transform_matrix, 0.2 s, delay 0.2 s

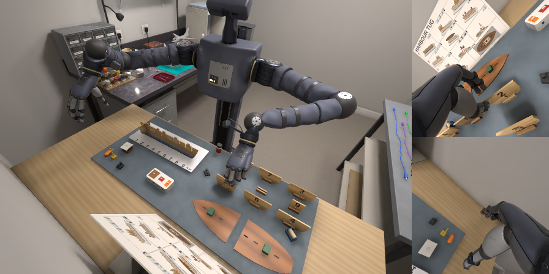R 618 -304 234, 0 0 -100, 100 0 0, 96, tips 15 -12 123, 21 106 124, 4 106 125, -13 107 122, -28 104 102. L 536 262 91, 14 15 -98, -98 14 -12, 22, tips 15 -28 125, 24 -65 125, 6 -65 126, -10 -40 66, -22 -39 59. Base. Camera 963 327 671, -67 -30 -67, -45 89 6
right matrix: 0.000 1.000 0.000 0.618 1.000 0.000 0.000 -0.304 0.000 0.000 -1.000 0.234; gripper: 0.096; thumb: 0.015 -0.012 0.123; index: 0.021 0.106 0.124; middle: 0.004 0.106 0.125; ring: -0.013 0.107 0.122; little: -0.028 0.104 0.102
left matrix: -0.119 -0.983 0.142 0.536 -0.978 0.141 0.154 0.262 -0.172 -0.120 -0.978 0.091; gripper: 0.022; thumb: 0.015 -0.028 0.125; index: 0.024 -0.065 0.125; middle: 0.006 -0.065 0.126; ring: -0.010 -0.040 0.066; little: -0.022 -0.039 0.059
base: 0.000 0.000 0.000

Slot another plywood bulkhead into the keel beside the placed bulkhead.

left matrix: -0.121 -0.982 0.142 0.535 -0.978 0.143 0.155 0.261 -0.172 -0.120 -0.978 0.067; gripper: 0.010; thumb: 0.015 -0.034 0.125; index: 0.024 -0.060 0.125; middle: 0.006 -0.059 0.126; little: -0.021 -0.040 0.059
